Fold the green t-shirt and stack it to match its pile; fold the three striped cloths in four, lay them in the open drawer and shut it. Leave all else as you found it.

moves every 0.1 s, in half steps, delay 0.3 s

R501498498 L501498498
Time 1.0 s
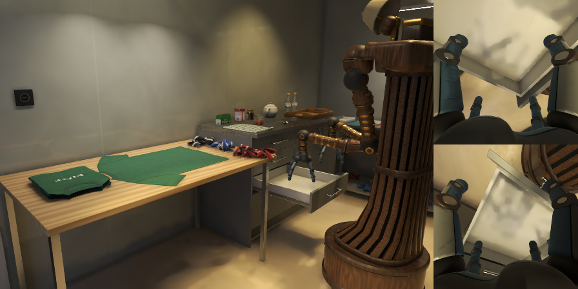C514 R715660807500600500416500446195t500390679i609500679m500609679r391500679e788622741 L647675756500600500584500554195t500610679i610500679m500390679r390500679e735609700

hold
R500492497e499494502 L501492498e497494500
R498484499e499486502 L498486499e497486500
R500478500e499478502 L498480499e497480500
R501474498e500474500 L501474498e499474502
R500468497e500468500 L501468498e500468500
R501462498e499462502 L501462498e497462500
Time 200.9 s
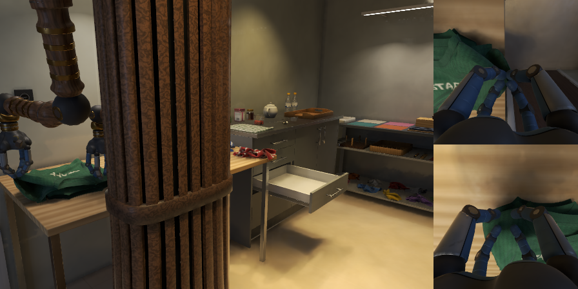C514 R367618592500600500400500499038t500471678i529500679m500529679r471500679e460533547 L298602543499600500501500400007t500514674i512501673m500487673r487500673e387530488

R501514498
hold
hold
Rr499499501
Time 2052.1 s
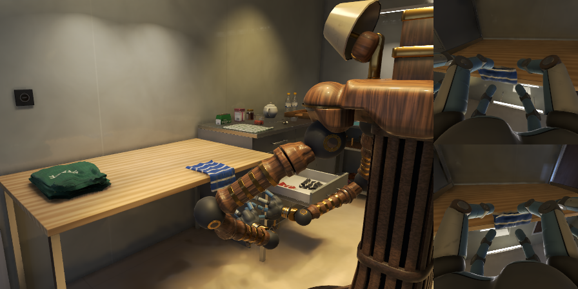C514 R547671635414491551468432434075t500453679i548500679m500548679r452500679e699642634 L520671606447491584435568466076t500547679i548500679m500452679r452500679e494618489

R482486514524498522500 L486486517521502522500e524530507
R482486514522498521500 L487486515523502523500e526530511
R482486512521498522500 L487484518523502523500e531534508
R482484512521500522500 L487486518521502522500e534536504
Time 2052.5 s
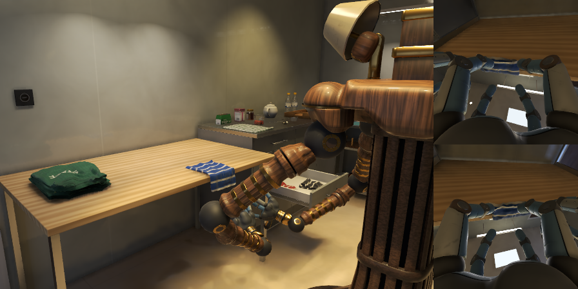C514 R542667638418465545482441421075t500453679i548500679m500548679r452500679e690644634 L516666611453465581422559480076t500547679i548500679m500452679r452500679e499624492

R482484514521500522500 L486486517521502522500e535536510
R482486514521498522500 L486486517521502522500e536534518
R484486513521498519500 L487486515519500521500e535530523
R490490507514500512500 L491490509511500513500e522520518
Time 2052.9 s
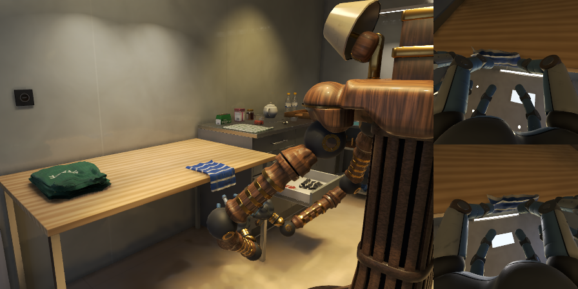C514 R538663641425445536492453412075t500453679i548500679m500548679r452500679e679646634 L514663615462444574412547490076t500547679i548500679m500452679r452500679e505631494

L499496502
L501498498500500500500
hold
hold
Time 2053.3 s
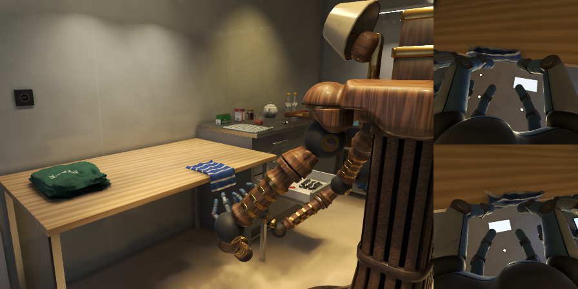C514 R535660643432432527498464407075t500453679i548500679m500548679r452500679e667647634 L511660618471432567407536496076t500547679i548500679m500452679r452500679e512637497

hold
hold
L503498500
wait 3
R489498505503498502500 L495498511502502504500
R479498512508496503500 L487498522503504507500
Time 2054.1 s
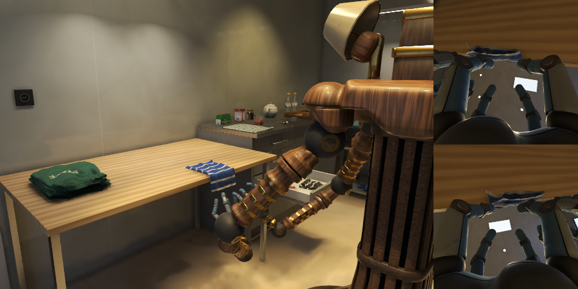C514 R536660643432432528498464407075t500453679i548500679m500548679r452500679e667647634 L512660618470432567407536496076t500547679i548500679m500452679r452500679e512637497

R474500516508496503500 L484498526503502507500
R474498516508498503500 L484498526504502508500
R475496514508498503500 L485498524503504510500
R475498514508498503500 L485496524501504508500
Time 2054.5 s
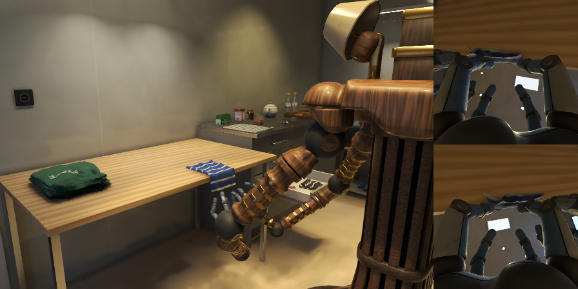C514 R532660645433430524500467406075t500453679i548500679m500548679r452500679e664646634 L510660621474430567406533498076t500547679i548500679m500452679r452500679e512636501

R475498514508496503500 L485498524503502507500
R475498514506498502500 L483498524503502507500
R480498515506500502500 L485498521503500507500
R482500514505500503500 L484498518504500505500
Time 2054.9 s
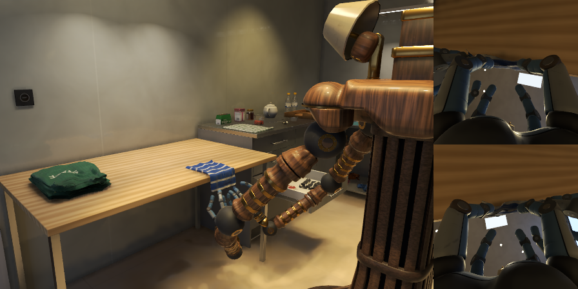C514 R527660648434427518503473404075t500453679i548500679m500548679r452500679e654645635 L506660627480427565404527501076t500547679i548500679m500452679r452500679e513636508

R481500516504500505500 L484500518503500502500
R481498516504500505500 L483498517503500502500
R482498514503500502500 L484498516505498503500
R485496514503500502500 L487496515505498503500
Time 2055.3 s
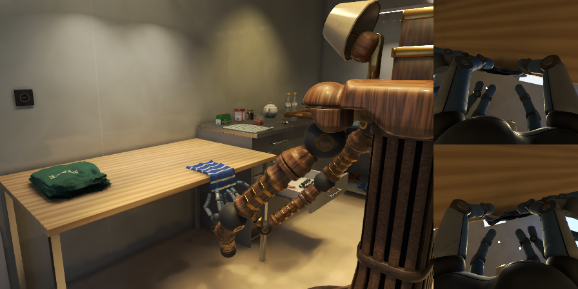C514 R522660651436424514505478403075t500453679i548500679m500548679r452500679e645643634 L503660632485424563402522503076t500547679i548500679m500452679r452500679e516636516

R491486509 L494486508
R499476502m500499500r501500500 L499476502500500500500i499500500m500501500r501500500
R503470500 L501470498
R504470498 L502470497
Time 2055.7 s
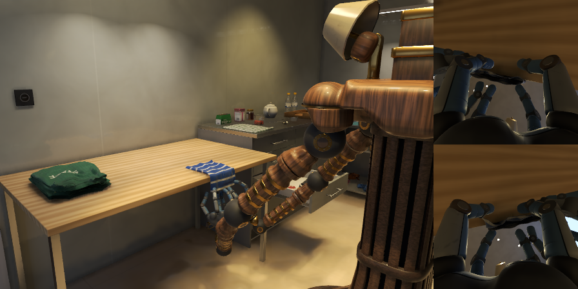C514 R518660655438422511506481402075t500453679i548500679m500548679r452500679e635641632 L499659635486422561402519503076t500547679i548500679m500452679r452500679e521636524

R501472498 L501472498
R503474500 L500474497
R502484497 L501482498
L501494498
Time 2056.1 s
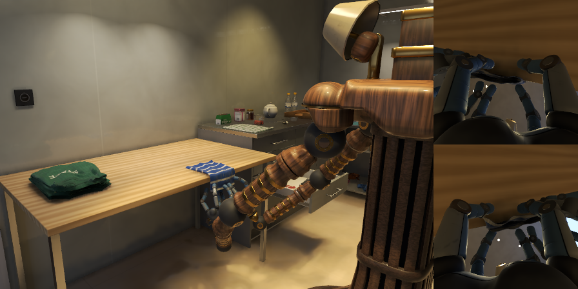C514 R518654655438422512505480402075t500453679i548500679m500547679r453500679e639640636 L499653635486422561402520503075t500547679i547500679m500453679r453500679e516633521

R501498498
hold
hold
hold
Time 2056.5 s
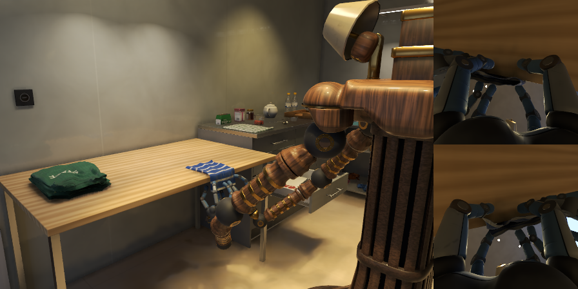C514 R518651655438422512505480402075t500453679i548500679m500547679r453500679e642639638 L499651635486422561402519503075t500547679i547500679m500453679r453500679e513632519

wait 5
R504496498499502502500t500503500i497500500m500497500r503500500 L503496495t500499500i499500500m500501500r501500500
R506496495t500506499i491500498m500492498r508500498 L505496493t500493498i492500497m500508497r509500497
R506496495t500502500i497500500m500498500r502500500 L505496493501498498500t500497500i497500500m500503500r503500500
R508496496499500502500t500505500i495500500m500495500r504500500 L505496493t500495500i496500500m500504500r505500500
R508496496t500504500i497500501m500497501r503500501 L505496493t500497501i498500501m500502501r503500501
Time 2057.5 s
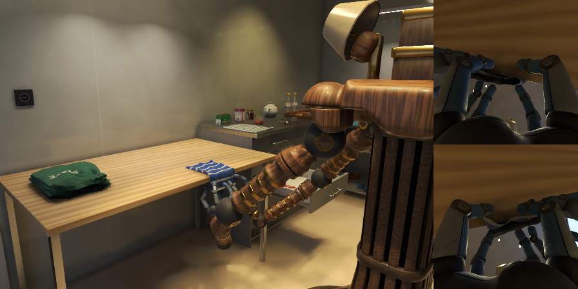C514 R518651655439422513505480402074t500453679i547500679m500546679r453500679e642640638 L499651635486422561402519503074t500547679i547500679m500453679r453500679e513632519

R507496497499502502500t500505500i495500500m500496500 L502496494503500500500t500495500i496500500m500504500r505500500
R506496499t500505500i495500500m500495500r504500500 L502496494t500495500i496500500m500504500r505500500
R506496499t500504500i495500500m500495500r505500500 L503496495501498498500t500495500i496500500m500504500r505500500
R504494498499502502500t500505500i495500500m500495500r505500500 L503494495501498498500t500495500i496500500m500504500r505500500
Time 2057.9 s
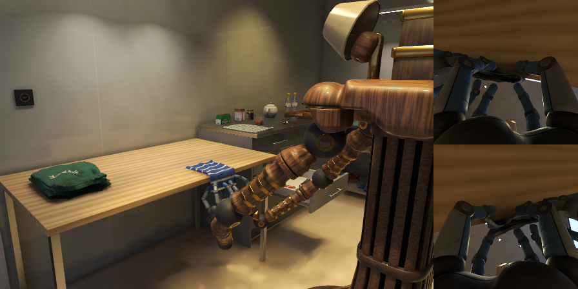C514 R520651654439422514505479402061t500460679i540500679m500540679r459500679e643640638 L500650634485422560402520502062t500541679i542500679m500458679r460500679e512632517

R504494498t500505500i495500500m500495500r505500500 Lt500495500i496500500m500504500r505500500
R505496496499500502500i495500500m500495500r505500500 L501496496501498498500t500495500i496500500m500504500r505500500
R504496498499500502500t500505500i495500500m500495500r505500500 L501496496t500495500i496500500m500504500r505500500
R504496498499502502500t500505500i495500500m500495500r505500500 L502496497503500500500t500495500i496500500m500504500r505500500
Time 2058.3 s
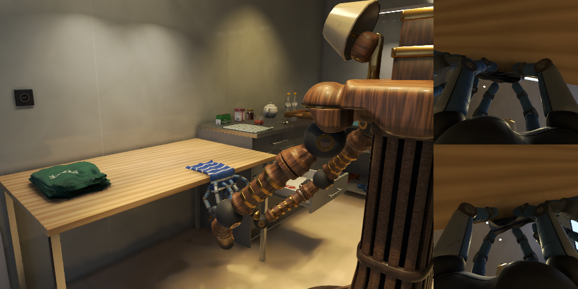C514 R520650654440421515503478402050t500465679i535500679m500535679r464500679e644641638 L500650633483421559402521501052t500534679i537500679m500463679r465500679e513632517

Ri495500500m500495500r505500500 L502496497503500500500t500495500i493500500m500504500r505500500
R504498501499500502500t500505500i495500500m500495500r505500500 L502498497t500496500i496500500m500504500r505500500
R504498501499500502500t500505500i494500500m500495500r505500500 L501498496501498498500t500495500i494500500m500507500r505500500
R503500500499502502500t500505500m500495500r505500500 Lt500496500i495500500m500505500r505500500
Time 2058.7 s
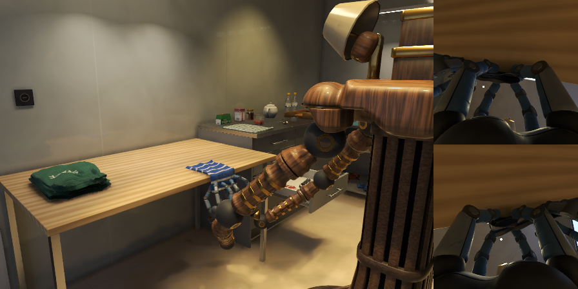C514 R521650654441421517503478403038t500471679i529500679m500529679r470500679e645641637 L500649632482421558402522501041t500528679i533500679m500467679r471500679e513633516

R503498500t500505500i494500500m500494500r505500500 L501498496t500495500m500507500r506500500
R504498498t500504500r506500500 L501498496501498498500t500496500i495500500
R504498498499502502500t500507496i488500494m500489494r511500494 Lt500494500i495500500m500505500r506500500
R503498500t500519489i472500482m500472482r528500483 L501498498503500500500i495500500m500505500
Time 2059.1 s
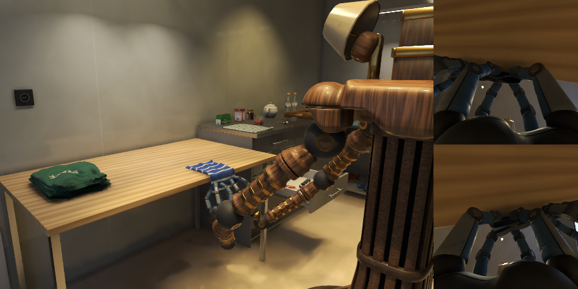C514 R522650654442420518502477403027t500477679i523500679m500524679r475500679e645641637 L500649632481420557403523500030t500523679i526500679m500474679r476500679e513633516

R503498500499500502500t500528481i460500469m500460470r539500470 L500498497503500500500t500494500i495500500m500505500r506500500
R504498501499500502500t500525483i465501472m501465472r535500473 L501498496501498498500i495500500m500505500
R504498498499502502500t500523484m503467474 Lt500495500i495500500m500506500r506500500
R503498500499502502500i468503474 L501498498501498498500t500494500i494500500m500506500r507500500
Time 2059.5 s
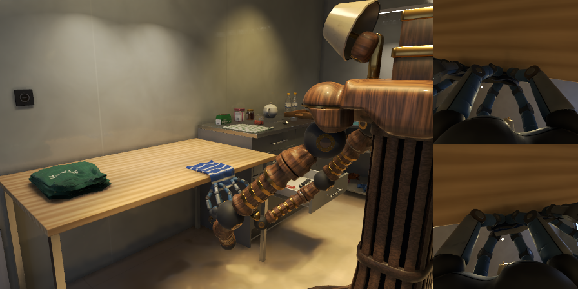C514 R522650654443420519502476403005t500487675i511497674m497511674r487502674e645642636 L500649631480420556403524500018t500517679i521500679m500479679r482500679e514634516

R503498500 L501498498t500494500i494500500m500506500r507500499
R504498501499500502500 L502500497t500492498i494500499m500506499r507501498
Lt500490499i493500499m500507499r504502497
Lt500493499i492500499m501508499
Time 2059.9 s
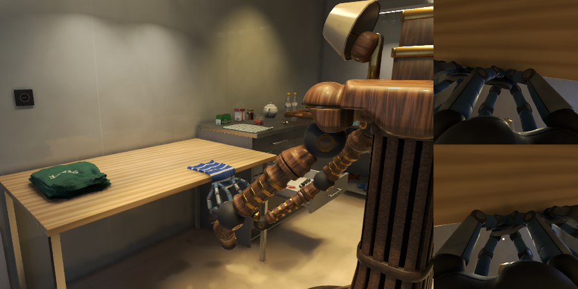C514 R523650654444420520501475403004t500488675i510497673m497511674r487502674e644642636 L500649631478420555403525498008t500513681i515500680m500485680r485499681e514634516

Lt500496497i492500498m501509499
Li489499499m501505497
Lt500489494i483499494m501515492r513503493
Lt500474486i468498478m501532478r530502480
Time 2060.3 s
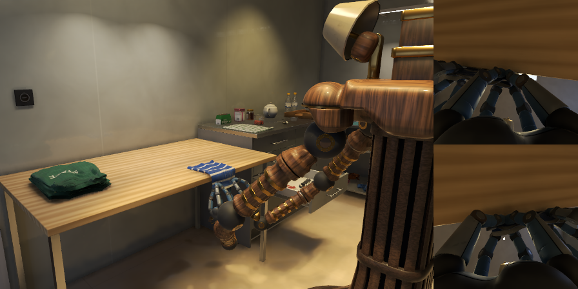C514 R523650655444419520501475403004t500488675i510497673m497511674r487502674e644642635 L500650631478420555403525498003t500509683i513501682m499486682r484496682e514634516

Lt500462476i455499459m502546462r544502465
Lt500460472i451499453m502551456r549504459
hold
Li451500455
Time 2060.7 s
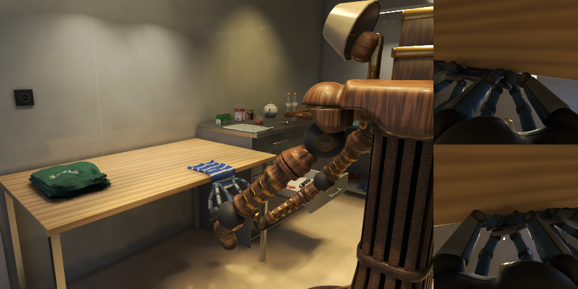C514 R523650655444419520501475403004t500488675i510497674m497511674r487502674e644642635 L500650631478420555403525498001t500508681i511501683m498487682r486495680e514634516

Li451500456
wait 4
R507494493495500494500e533510499 L507494493495500494500
R513490485488502486500e564514503 L514490488489500487500
R518488481486500485500e570510505 L517486483488500486500
R517488483486500485500e563506505 L517488483486500485500
R514490483486500485500e557504503 L518490486486500485500
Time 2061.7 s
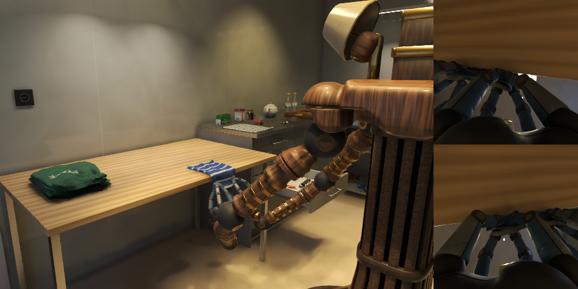C514 R523649654443421522501473404004t500488675i510497673m497511674r487502674e648643635 L500649631476421557404527498000t500506681i511500682m498487681r486493680e513634514

R514490483488498486500e553502501 L516488487486500488500
R514490483488498486500e552502500 L518488486486502488500
R514488483486500485500e549502500 L516488484485502487500
R512484486486500485500 L511486488486500485500
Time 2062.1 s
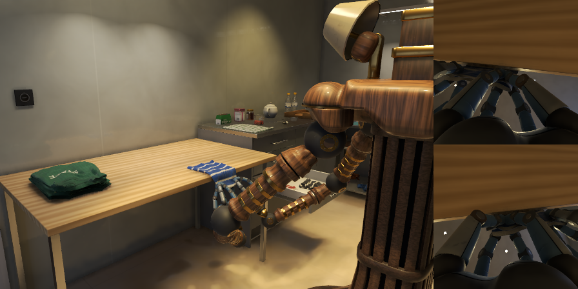C514 R526647651434431531496462408004t500488675i510497673m497511674r487502674e663645637 L504647627467431564408538494000t500506681i511500682m498487682r486493680e508633501

R509480491486500485500 L509482491486500485500
R507480493484500484500 L507480493484500484500
R509480491484498484500 L507478493484500484500
R510478493484498484500 L507478493484502484500
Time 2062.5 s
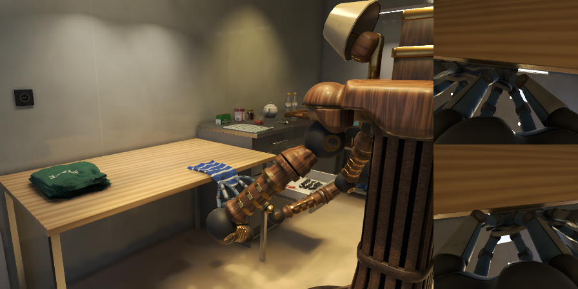C514 R528646648428441537492454412004t500488675i510497673m497511674r487502674e675645636 L507646625461441571412546490000t500506681i511500682m498487682r486493680e504631491

R507478493484500484500 L507480493484502484500
R507478493484500484500 L507480493484500484500
R507480493484500484500 L507478493484500484500
R507478493484500484500 L507478493484500484500
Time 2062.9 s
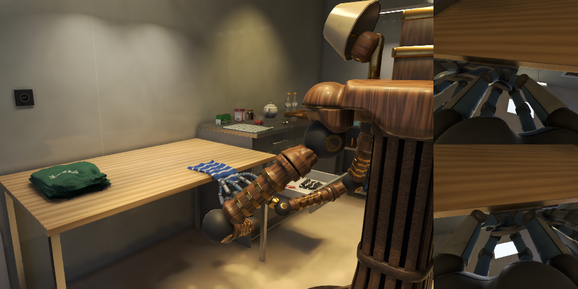C514 R530642647420458544485444419004t500488675i510497673m497511674r487502674e685645636 L508641624454458578419556483000t500506681i511500682m498487682r486493680e501627483

R507478493484500484500e520502489 L506478492484500484500
R508478496484500484500 L507478493484500484500
R506478495484500484500 L507480493484500484500
R507478493484500484500 L507480493484500484500
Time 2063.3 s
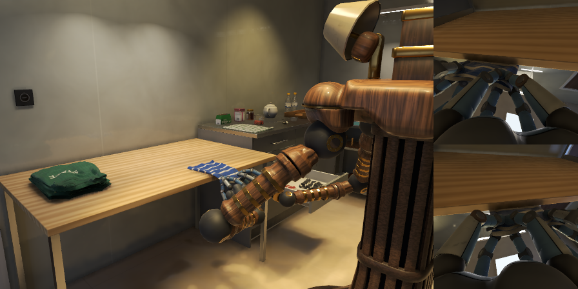C514 R531638645416474548477436426004t500488675i510497673m497511674r487502674e691645634 L509638623450474582427564476000t500506681i511500682m498487682r486493680e499624477

R506480492484500484500 L506478495484500484500e482476497
R502478497484500484500 L502476497484500484500
R502474501484500484500 L500474500484500484500
R500474500484500484500 L499474502484500484500
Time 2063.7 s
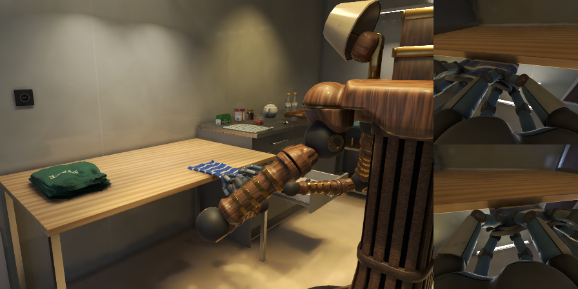C514 R532634644414491550469431434004t500488675i510497673m497511674r487502674e694643635 L511634621447491585435569467000t500506681i511499682m498487682r486493680e497621473

R499474502484500484500 L499472502483500486500
R497474500484500484500 L499474502484500484500
R499474502484500484500 L499474502484500484500
R499474502484500484500 L499472502484500484500
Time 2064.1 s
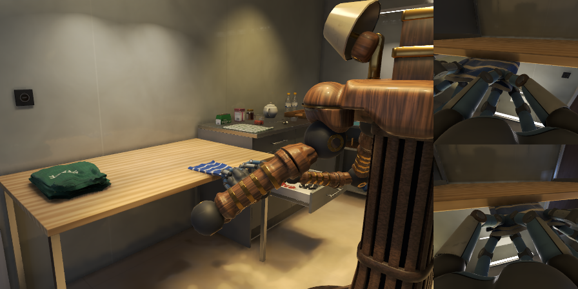C514 R533630644414508550460428443004t500487675i510497673m497511674r487502674e691638642 L511630621447508585444572459000t500506681i511499682m498487682r486493680e493615474

R499472502484500484500 L499472502484500484500e475456521
R499474502484500484500 L499474502484500484500
R499474502484500484500 L497474500484500484500
R499474502484500484500 L499474502484500484500
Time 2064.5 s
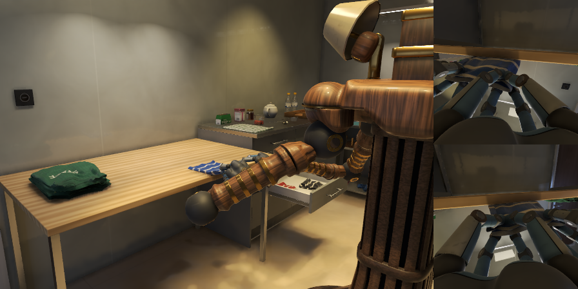C514 R532625644415523548452427451004t500487675i510497673m497511674r487502674e684633650 L510625622449522583452573451000t500506681i511499682m498487682r486493680e488608477

R499474502486500485500 L499474502485500487500
R500484500491502491500 L499484502491500491500
hold
R501498498500500500500 L501498498
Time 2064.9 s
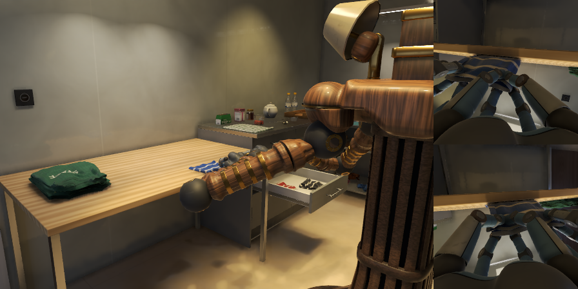C514 R532620645420541544442429460004t500487675i510497673m497511674r487502674e676626657 L510620622454540579462572441000t500506681i511499682m498487682r486493680e483598481

hold
hold
hold
R501498498 L501498498
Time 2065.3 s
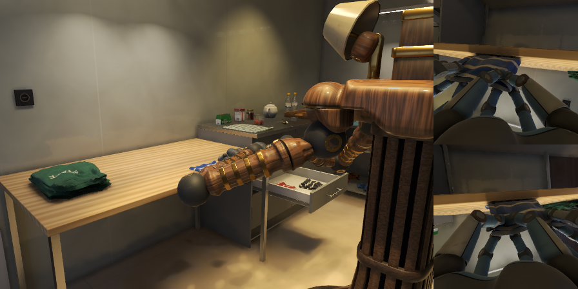C514 R531618645422546543439430464004t500487675i510497673m497511674r487502674e673624659 L510618622456545577465571439000t500506681i511499682m497487682r486493680e482595483

R501492498 L501492498
R501484498e497486500 L501484498e498482503
R501478498e500476500 L501478498e499472504
R501472498e501470498 L503472500e500470503
R503466500e501466498 L503466500e500468503
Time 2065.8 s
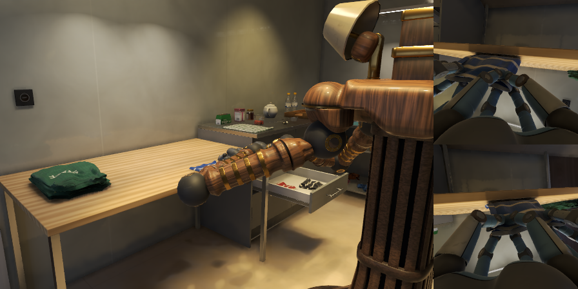C514 R531617645422546543439430463004t500487675i510497673m497511674r487502674e672624659 L510617622456545577465571439000t500506681i511499682m498487682r486493680e482595483

R503460500e500462500 L501458498e500462503
R501454498e496458502 L501454498e499458502
R501450498e493456503 L501450498e498456503
R501452498e496458502 L501452498e499458504
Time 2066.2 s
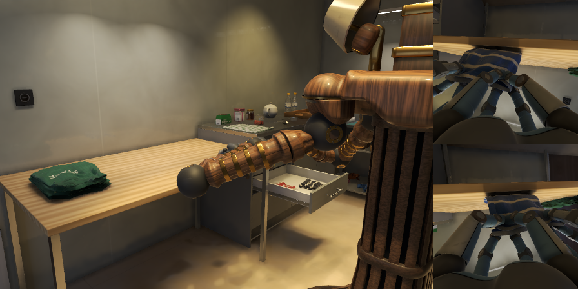C514 R531610645422545543439430463004t500487675i510497673m497511674r487502674e673617659 L510610622456545577465571439000t500506681i511499682m497487682r486493680e482588483

R501458498e497460500 L501460498e500462503
R501460498e498462499 L501462498e500464503
R501460498e498462499 L501460498e500462503
R501462498e500462500 L501462498e500462503
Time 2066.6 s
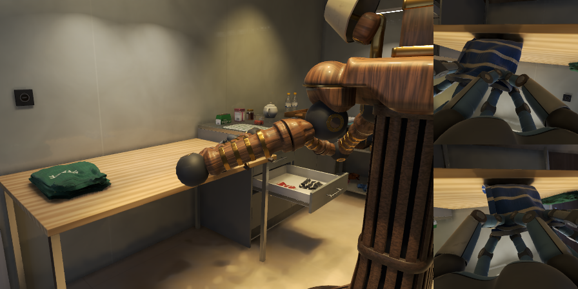C514 R531601645422546543439430463004t500487675i510497673m497511674r487502674e672608660 L510601622455545577465571439000t500506681i511499682m497487682r486493680e481578483

R503464500e501462498 L503464500e502464501
R503460500e500462500 L503460500e502464501
R501460498e498462499 L501460498e500462503
R501458498e497460500 L501458498e500460503
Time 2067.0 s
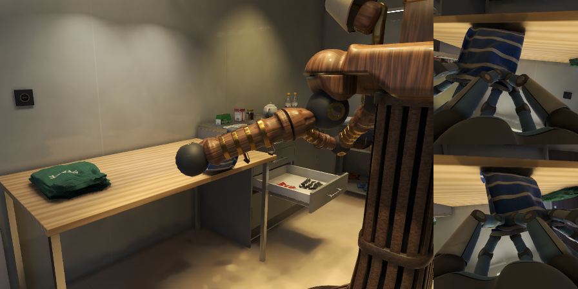C514 R531593645422546543439430463004t500487675i510497673m497511674r487502674e672599660 L510592622455545577465571439000t500506681i511499682m497487682r486493680e481570483

R501458498e499460502 L501458498e500460503
R501460498e500460500 L501460498e500462503
R501462498e500462500 L501462498e502462501
R503462500e500462500 L501462498e502462501
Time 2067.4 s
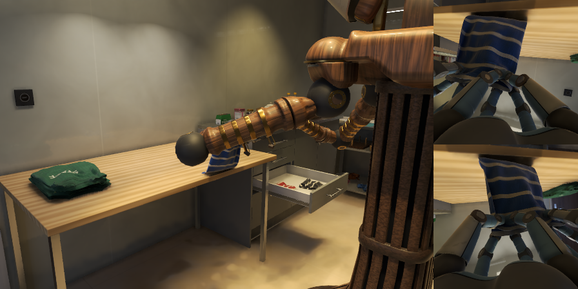C514 R531583645422546543439430463004t500487675i510497673m497511674r487502674e672591660 L510582622455545577465571439000t500506681i511499682m497487682r486493680e481561483

R503462500e500462500 L501460498e500464503
R501460498e497462500 L503460500e500464503
R501460498e497462500 L503462500e500462503
R501462498e498462499 L501462498e500462503
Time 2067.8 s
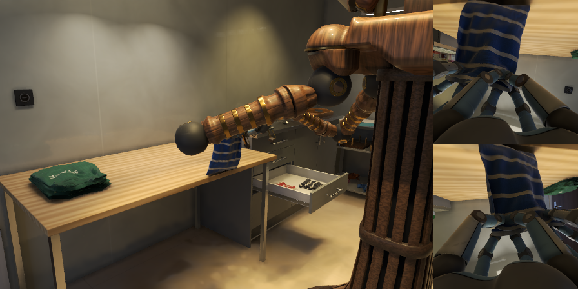C514 R531574645422546543439430463004t500487675i510497673m497511674r487502674e672582660 L509574622455545577465571439000t500506681i511499682m497487682r486493680e481553483

R501462498e500462500 L501460498e502462501
R503458500e499460502 L502458497e500462503
R503462500e500462500 L502462497e502464501
R501462498e498462499 L501462498e500462503
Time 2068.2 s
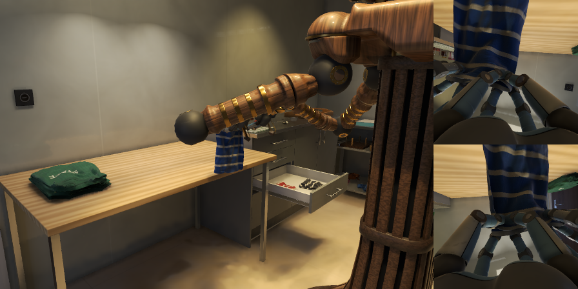C514 R531566645422546543439430463004t500487675i510497673m497511674r487502674e672573660 L510566622455545577465571439000t500506681i511499682m497487682r486493680e481544483

R501462498e498462499 L501462498e500462503
R502460497e497462500 L503460500e500462503
R502458497e497462500 L503460500e500462503
R503458500e497460500 L501460498e500462503
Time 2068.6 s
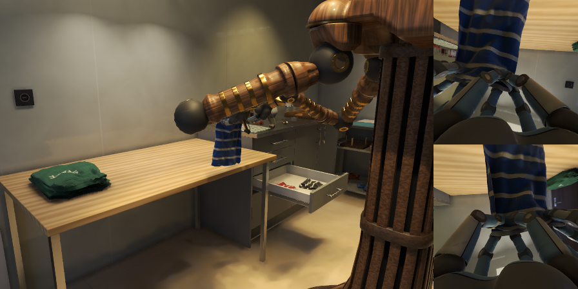C514 R531557645422546543439430463004t500487675i510497673m497511674r487502674e672565660 L509557622455545577465571439000t500506681i511499682m497487682r486493680e481536483

R503462500e500462500 L501460498e500464503
R501464498e500462500 L501462498e500464503
R501462498e498462499 L502462497e500462503
R501462498e498462499 L501462498e502462501
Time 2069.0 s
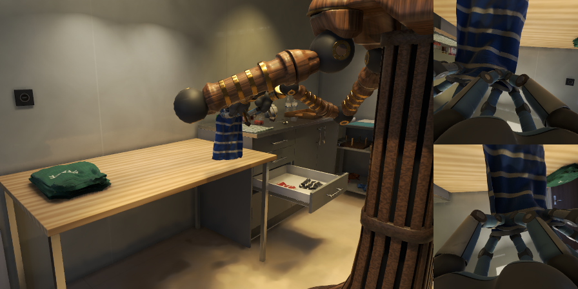C514 R531550645422546543439430463004t500487675i510497673m497511674r487502674e672556660 L510550622456545577465571439000t500506681i511499682m497487682r486493680e481527483

R502460497e500460500 L503460500e500462503
R503458500e499458502 L503458500e500460503
R503460500e500460500 L502460497e500462503
R501466498e501464498 L502466497e502464501
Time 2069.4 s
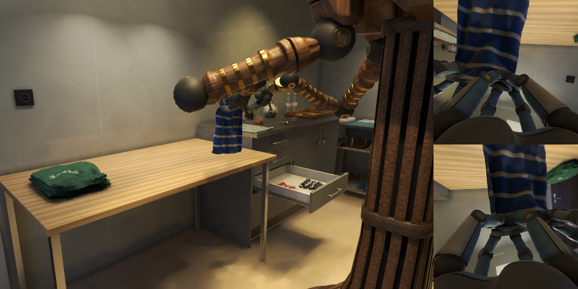C514 R531541645422546543439430463004t500487675i510497673m497511674r487502674e672548660 L509540622455545577465571439000t500506681i511499682m497487682r486493680e481519483

R502474497e503468495 L501474498e503468500
R502480497e502476497 L501482498e502478501
R503488500e500488500 L501488498
hold
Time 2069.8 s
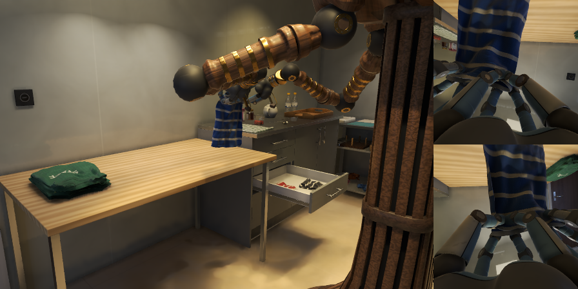C514 R531533645422546543439430463004t500487675i510497673m497511674r487502674e672539659 L510532622455545577465571439000t500506681i511499682m497487682r486493680e481510483

hold
hold
R502496497
hold
